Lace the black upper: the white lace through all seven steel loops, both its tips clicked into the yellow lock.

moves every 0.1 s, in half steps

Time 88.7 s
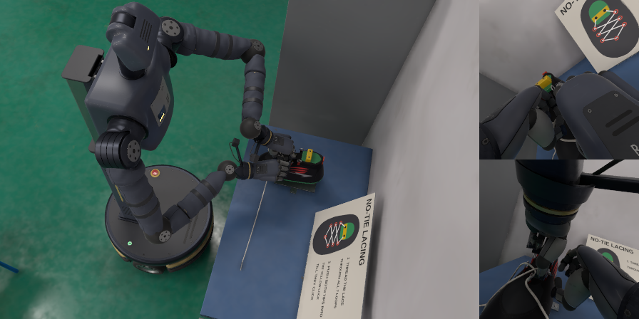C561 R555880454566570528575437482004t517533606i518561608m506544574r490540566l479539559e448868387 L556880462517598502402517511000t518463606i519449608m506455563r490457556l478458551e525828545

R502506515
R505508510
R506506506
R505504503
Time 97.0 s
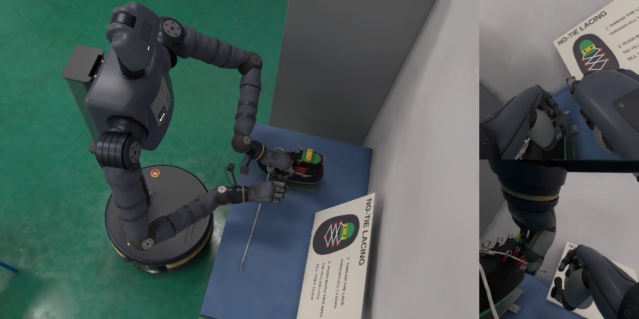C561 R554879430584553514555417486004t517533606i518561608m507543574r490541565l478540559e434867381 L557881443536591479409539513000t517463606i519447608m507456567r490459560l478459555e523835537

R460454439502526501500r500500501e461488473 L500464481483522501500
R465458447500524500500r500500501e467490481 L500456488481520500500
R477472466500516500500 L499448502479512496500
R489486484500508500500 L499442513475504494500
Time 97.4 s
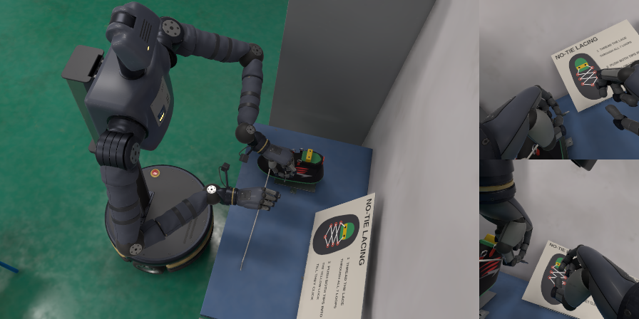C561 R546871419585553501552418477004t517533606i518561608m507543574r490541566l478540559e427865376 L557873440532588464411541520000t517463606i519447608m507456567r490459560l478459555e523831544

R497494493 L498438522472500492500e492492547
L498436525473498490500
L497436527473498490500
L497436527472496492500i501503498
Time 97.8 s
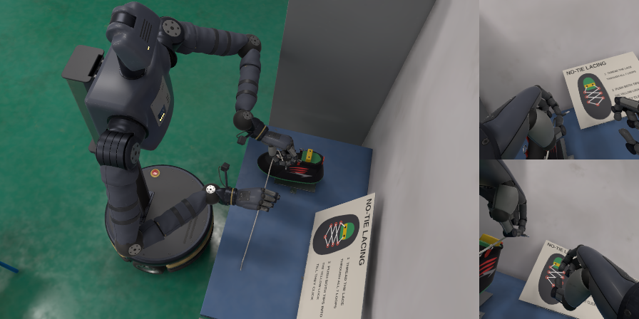C561 R546870417585553500552418476004t517533606i518561608m507543574r490540566l478540559e427865376 L556857445538575446414550509000t517463606i519447608m507456567r490459560l478459555e521830554

R501500503 L501434529475496491500t501497499r500499499l500500499e488492537
R504500505500498504500 L503436533480496490500t501498499m500500499e492484538
R511500512498494511500 L508436540488498490500i500502499
R517498518499492516500 L515438547495498490500
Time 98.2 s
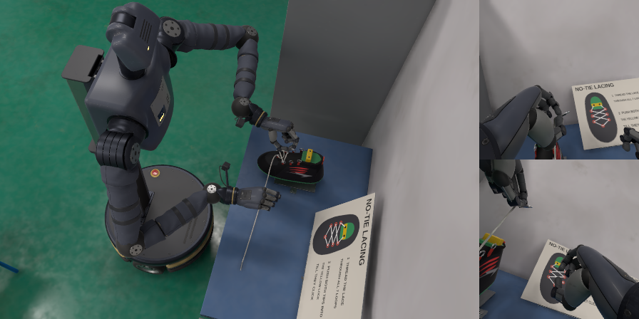C561 R547870418583556501555420477004t517533606i518561608m507543574r490540566l478540559e428865375 L557842452544563436418557499000t518463606i519447608m507456567r490458559l478459554e519828563

R520498520499490521500 L519438555500498488500m500500501r500500501
R524498522497488524500 L522438559505496489500e487454554
R524498525497488524500 L521438561505496489500e484450551
R524498522497488524500 L522438559505498489500e478452553
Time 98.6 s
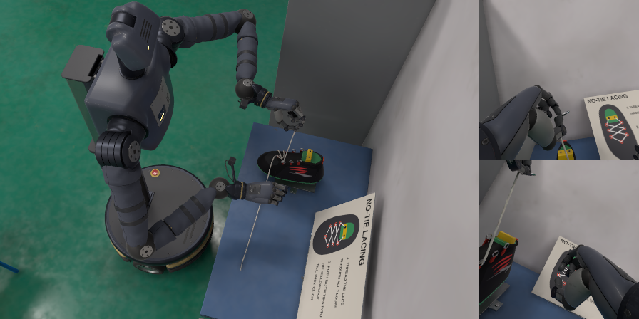C561 R552870424572569506569430483004t517533606i518561608m507543574r490540566l478540559e438861372 L562828465551560439423564498000t518463606i519447608m507456567r490458560l478459554e516818575

R524498522497486524500 L521438561505498489500e474454552
R524498525497486524500 L522438562505496489500
R524498525497488524500 L521438561505496489500
R524498525497488524500 L522438559505498489500
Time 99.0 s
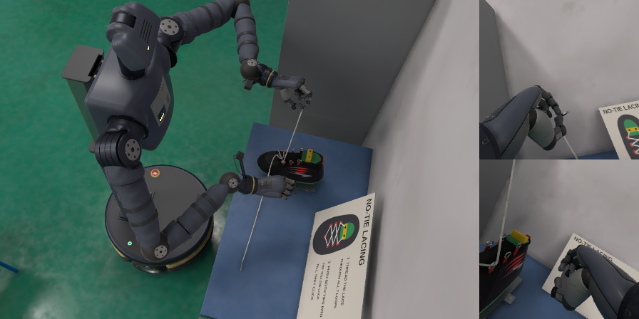C561 R557871429558581511582443492004t517533606i518561608m507543574r490540566l478540559e451855369 L567815478557558442429570499000t518463606i519447608m507456567r490458560l478459554e510809586

R524498522497488524500 L522440559508498488500
R524498525498488525500 L522438562506496487500
R524498525498488525500 L522438562505496489500
R525498523497488524500 L522440559505496489500
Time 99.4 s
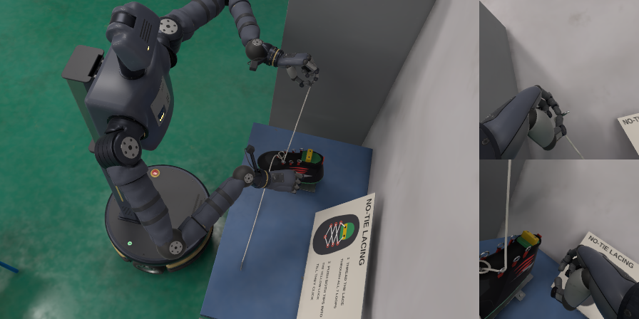C561 R562871434540590514591459501004t517533606i518561608m507543574r490540566l478540559e463848370 L573801491564555446435576501000t518463606i519447608m507456567r490458560l478459554e502802594

R525498523498488522500 L520440558505498489500
R522500521498488522500 L518446554504498490500
R515500517498490515500 L515458540503498492500
R510498511499494509500 L508472524503498495500
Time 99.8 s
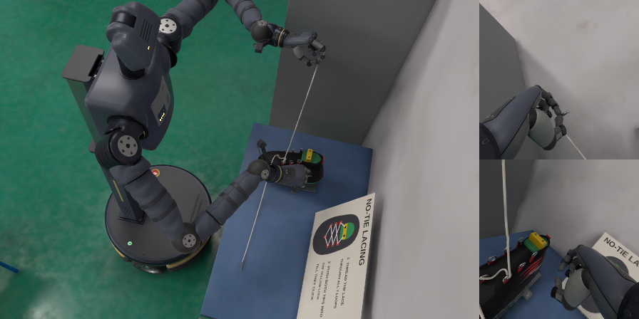C561 R566871439525596514596473510004t517533606i518561608m507543574r490540566l478540559e473842372 L577790503569551448441581502000t518463606i519447608m507456567r490458560l478459554e495798600

L504488509
hold
L500500500
hold
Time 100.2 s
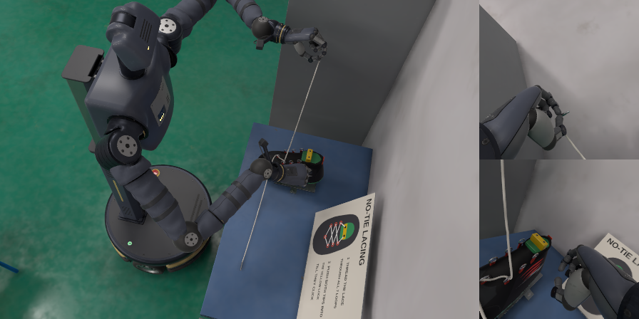C561 R566871439523596515596475511004t517533606i518561608m507543574r490540566l478540559e474842373 L578788504569551449442581503000t518463606i519447608m507456567r490458560l478459554e494798600

Lt500499500i501503498l501500501
hold
hold
hold
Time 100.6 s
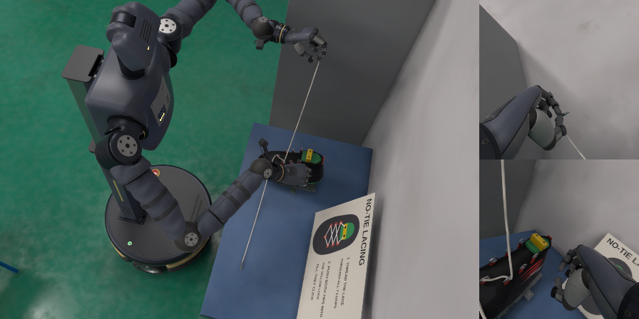C561 R566871439523596515596475511004t517533606i518561608m507543574r490540566l478540559e474842373 L578788504569551449442581502000t518463606i520448608m507456567r490458560l479459555e494798600

R500500500
hold
hold
R500500500499500502500 L500514500
L498530499501500503500e496502502
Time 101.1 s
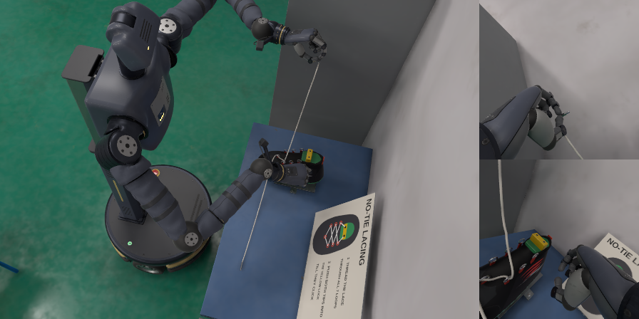C561 R566871439523596514596476511004t517533606i518561608m507543574r490540566l478540559e474842373 L578790504569552449441581503000t518463606i520448608m507456567r490458560l479459555e494798600

L498554496504502505500e496504502
L496576495506502506500e496510502
L494590494507502507500
L493594493507502507500
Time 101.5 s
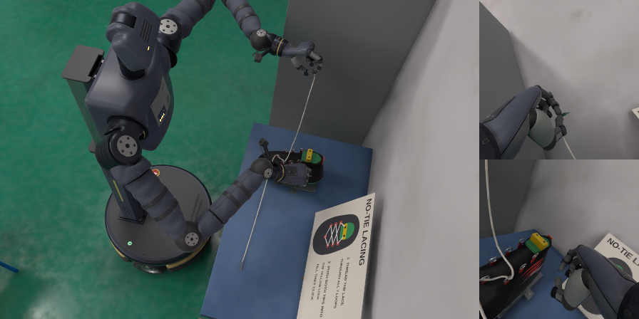C561 R566871439523596514596476511004t517533606i518561608m507543574r490540566l478540559e475842373 L577807503566557451438578507000t518463606i520448608m507456567r490458560l479459555e493800600

L485598490508500503500
L479596489508500498500
L474594488510500495500
L474594486512500493500
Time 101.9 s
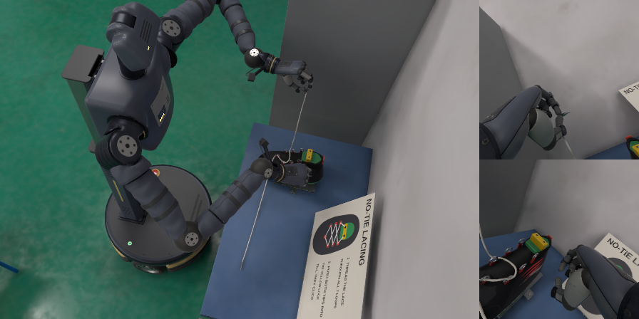C561 R566871439523596514596476511004t517533606i518561608m507543574r490540566l478540559e475842373 L572829501567559455439578512000t518463606i520448608m507456567r490458560l479459555e493807599

L472594485512500493500e509536487
L475594484512500493500e512540481
L486590477510500492500e519546474
L499588468506500490500e525556464
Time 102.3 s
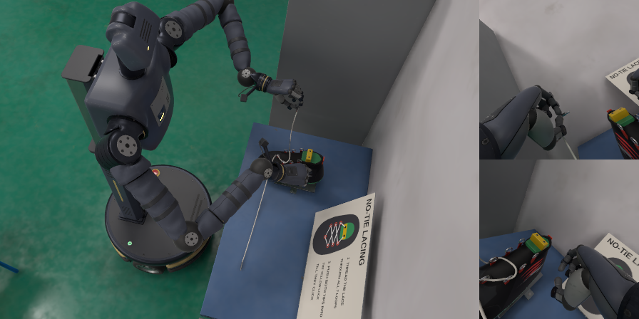C561 R566871439523596514596476511004t517533606i518561608m507543574r490540566l478540559e475842373 L568849497571558459444581518000t518463606i520448608m507456567r490458560l479459555e496816595

L512582458502500489500e532560454
L521578452500500488500
L517574454500500488500
L508570458500500488500
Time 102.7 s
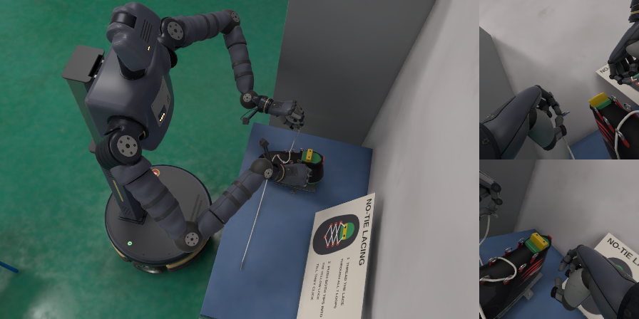C561 R566871439523596514596476511004t517533606i518561608m507543574r490540566l478540559e475842373 L572866487576551460452586519000t518463606i520448608m507456567r490458560l479459555e502830584

L496558462499500490500
L489546465500500493500e509538460
L488532471500500496500e508524469
L490520475
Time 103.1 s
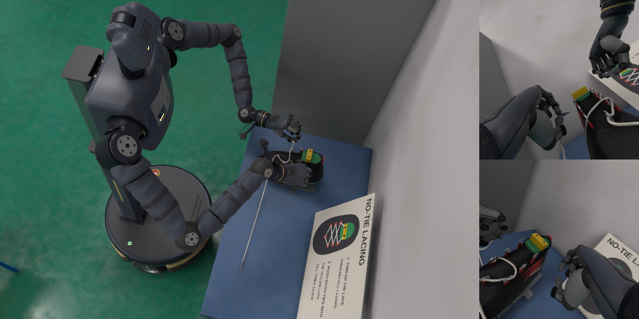C561 R566871439523596514596476511004t517533606i518561608m507543574r490540566l478540559e475842373 L570874480578547459456588518000t518463606i520448608m507456567r490458560l479459555e504839575

L493510481
L496504488
L497502493
L499500497
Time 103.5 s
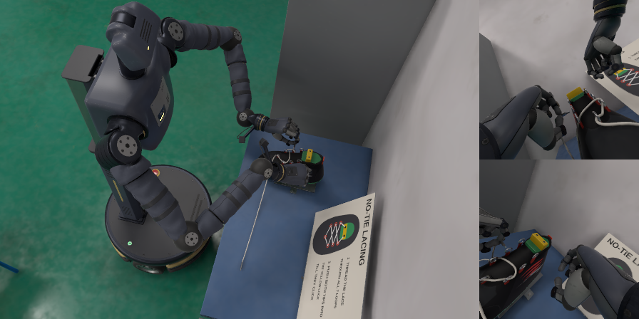C561 R566871439523596514596476511004t517533606i518561608m507543574r490540566l478540559e475842373 L569876477578547459456588518000t518463606i520448608m507456567r490458560l479459555e504841573

L501500498
hold
hold
hold
R498500506500504496500
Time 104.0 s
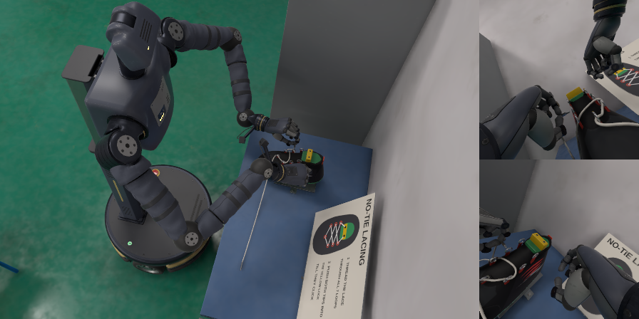C561 R566871439523596514596475510004t517533606i518561608m507543574r490540566l478540559e475842373 L569876477578548459456588518000t518463606i520448608m507456567r490458560l479459555e504841572

R494500513501510491500 L498500499
R492498521502514485500e490526515 L498500496
R488498526501520479500e487534525 L498498496498500499500
R488498530502522478500 L499498494
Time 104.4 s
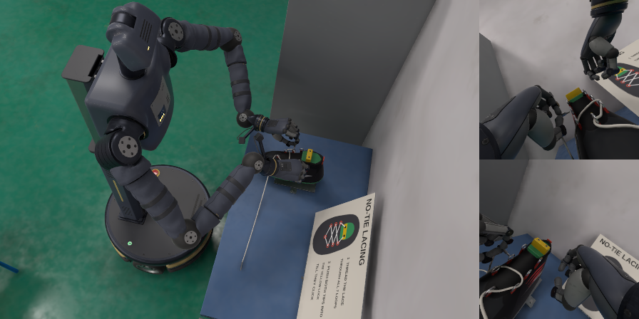C561 R565871444536592512593464498004t517533606i518561608m507543574r490540566l478540559e473847377 L569875476578547459456588518000t518463606i520448608m507456567r490458560l479459555e504842572

R488498530503522476500
R488500530501522477500 L498500496
R487500532501522477500 L499500494
R491500532501520479500 L497500493
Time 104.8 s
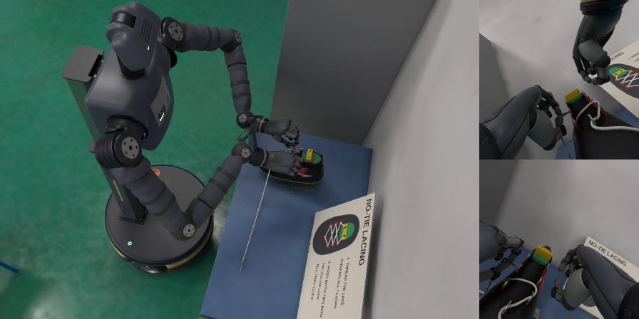C561 R563870451553584506584448483004t517533606i518561608m507543574r490540566l478540559e469857386 L568875475578547459456588518000t518463606i520448608m507456567r490458560l479459555e504842571

R495502535502516482500 L497500493
R500504538500510488500 L498500489
R506506539 L499500487
R507506533e515502529 L498500489
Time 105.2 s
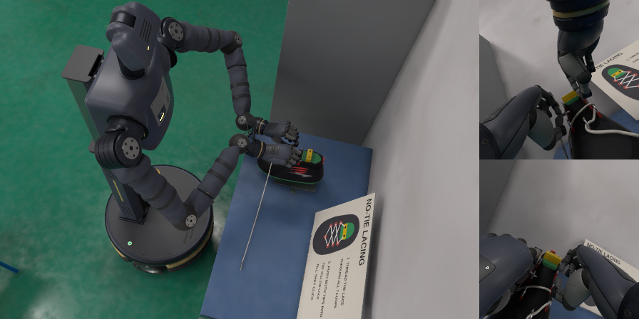C561 R564871458559581502579443478004t517533606i518561608m507543574r490540566l478540559e469861397 L568875473578547459456588518000t518463606i520448608m507456567r490458560l479459555e505843570

R504504524e513498517 L498500492
R502502511
hold
hold
R497506508 L498500499
